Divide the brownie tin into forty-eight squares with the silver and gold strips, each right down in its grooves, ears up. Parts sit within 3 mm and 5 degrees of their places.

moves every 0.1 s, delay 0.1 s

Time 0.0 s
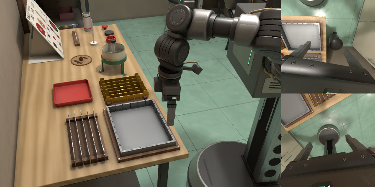C536 R544630545500600500493500600110e583546601 L520651430500600500507500400110e579576409

hold
B500500497
B500500489
B500500477
B500500464
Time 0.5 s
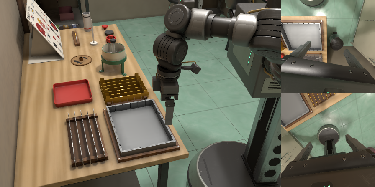C536 R545630547500600500496500600110e585546603 L517651433500600500504500400110e575576411

R500500502 L499499502 B500500454
L499499503 B500500445
R500500502 B500500437
L500500501 B500500429
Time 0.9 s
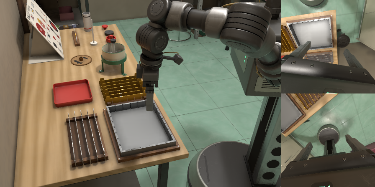C536 R547630560500600500509500600110e593546608 L505651450500600500491500400110e563576419

B500500424
B500500420
R501500501 B500500419
B500500418
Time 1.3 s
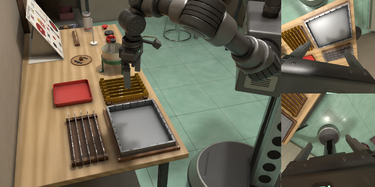C536 R555630580500600500530500595110e610546617 L490651482500600500470500405110e540576438

B500500419
B500500422
B500500427
B500500434
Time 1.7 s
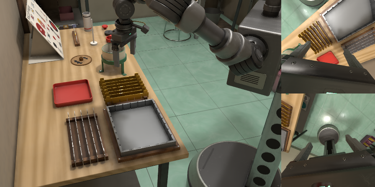C536 R570630600500600500554500584110e635546622 L482651522500600500446500416110e517576471

B500500443
B500500452
B500500462
R499500499 L500500499 B500500473
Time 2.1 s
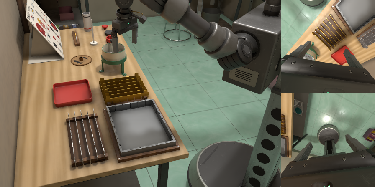C536 R581630609500600500565500576110e648546622 L482651545500600500435500424110e509576489

B500500484
L500500497
R499499498
hold
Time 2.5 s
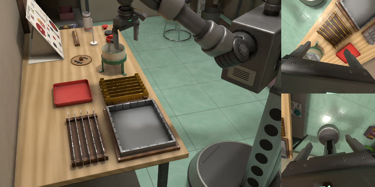C536 R582630611500600500568500574110e650546622 L483651549500600500433500426110e508576492

hold
L500500501
hold
hold
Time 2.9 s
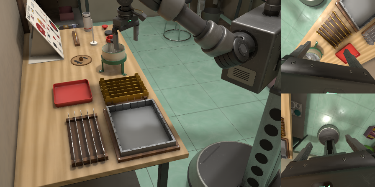C536 R582630610500600500567500574110e650546622 L483651549500600500433500426110e508576492

R500500500
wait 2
L497505486500502500460e503498488
L493511470500505500460e503499475
L489516455500507500460e505499464
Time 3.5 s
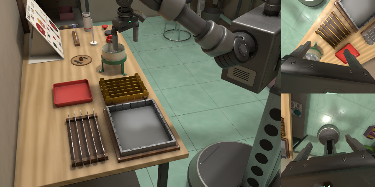C536 R582630611500600500567500574110e650546622 L481653544500600500431500428096e509575488

L487518448500508500460e503505459
L487519445500508500460e505507458
L487519445500509500460e506508459
L487519445500509500460
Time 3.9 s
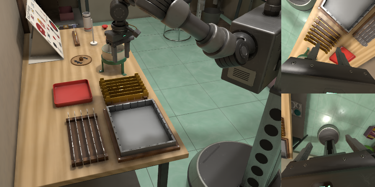C536 R582630611500600500567500574110e650546622 L476661522500600500423500436038e511578472

L487518446500509500473e506510464
L487519445499508500500e508509467
L486519446499508501500e508511469
L487520445499508501500
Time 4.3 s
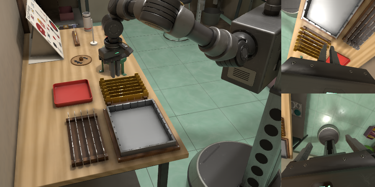C536 R582630611500600500567500574110e650546622 L471668501500600500416500446011e514582458

L487519446500509500500
L486519444500508500500
L486519445499508500500e507511479
L486519445499508501500e508505485
